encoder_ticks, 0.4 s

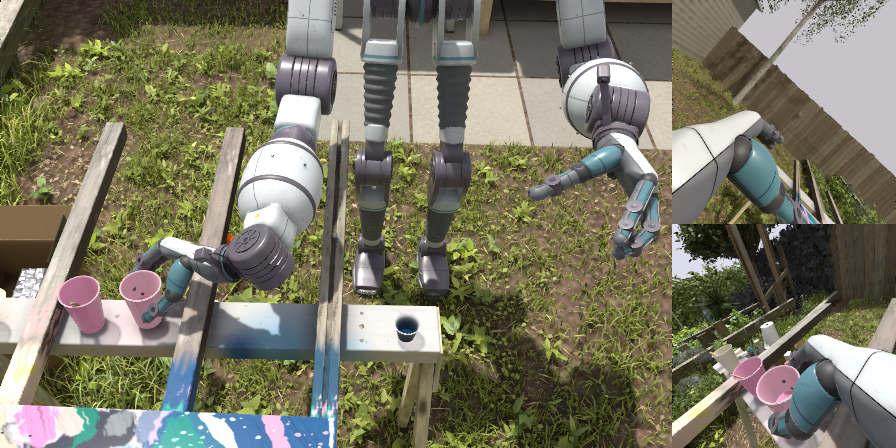R joints 46 4 4 65 -58 -99 157, 723 -502 748, 38 -67 -64, -87 -50 0, 50, tips 22 19 153, 30 90 154, 6 89 155. L joints 27 16 -4 113 22 -31 75, 777 175 1036, 64 -75 -17, -77 -62 -13, 119, tips 21 13 152, 30 -130 154, 6 -130 154. Torso joints 503. Camera 1498 -125 1747, -69 -4 -72, -5 100 0
2567,2089,2093,2792,1392,924,3835,50,22,19,153,30,90,154,6,89,155,2360,2232,1998,3331,2293,1691,2906,119,21,13,152,30,-130,154,6,-130,154,503

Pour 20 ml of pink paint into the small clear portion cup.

2508,2087,2048,2981,1394,915,3691,35,21,27,153,30,85,154,6,87,154,2360,2232,1998,3331,2293,1691,2906,119,21,13,152,30,-130,154,6,-130,154,503
